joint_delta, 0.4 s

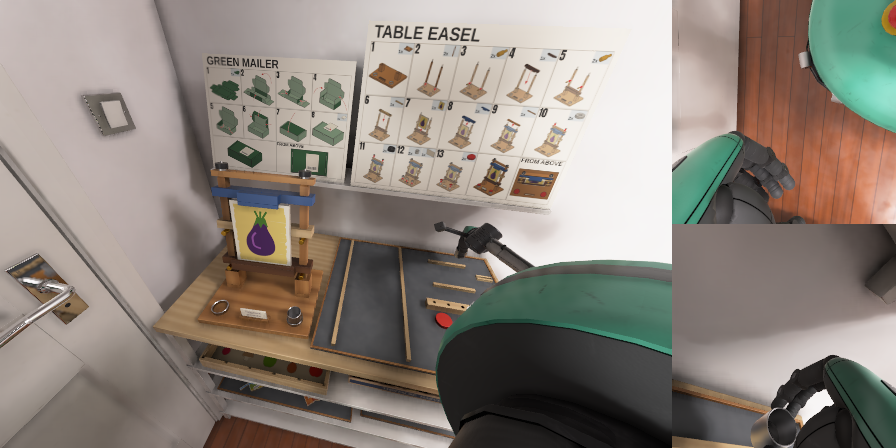R joints -35 53 41 91 15 -53 63, 311 -756 874, 10 -27 -96, 37 -88 29, 29, tips 15 23 124, 24 67 125, 7 68 125, -10 43 56, -22 42 51. L joints -13 11 2 37 0 -26 -1, 4 360 399, -68 16 -71, -73 -9 67, 25, tips 15 -27 124, 21 -67 126, 4 -66 125, -12 -68 122, -27 -70 109. Torso joints 287. Base. Head -36 31. Camera 109 -53 1360, 65 -50 -57, -58 -81 5

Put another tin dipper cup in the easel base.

R481462469699410426538485t501513497i499491498m499495499r500500500l501499500 L501500500498500501500501t500500500i500500499m500501500l500499500 B500500500 E500500
